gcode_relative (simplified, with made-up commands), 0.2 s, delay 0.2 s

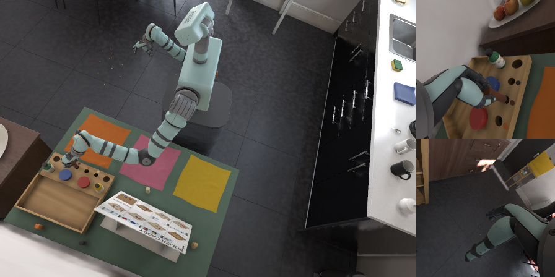R 379 -252 921, -16 0 -99, 99 0 -16, 81, tips 13 -10 103, 18 89 104, 3 90 105. L 508 519 911, 1 0 -100, -66 -75 0, 13, tips 12 -24 104, 18 -50 105, 3 -49 105. Base. Camera 4 854 2214, -9 -44 -89, -97 -17 19

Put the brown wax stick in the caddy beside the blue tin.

T2 G91 G1 X0.1 Y0.9 Z-4.6 A-0.1 B-0.4 C0.0 S0.0
